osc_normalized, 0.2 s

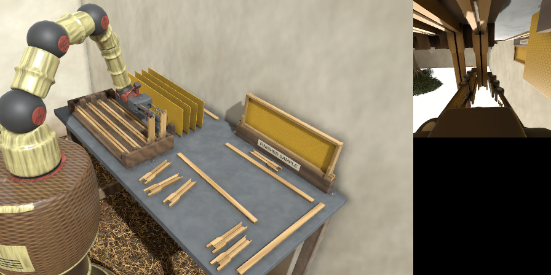R 440 -288 141, -61 -79 0, 79 -61 0, 26. Base. Camera -699 -638 895, 81 11 -58, 19 -98 8

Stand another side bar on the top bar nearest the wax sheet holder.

[0.002, 0.001, -0.024, 0.000, 0.000, 0.000, 0.78, 0.000, 0.000, 0.000]
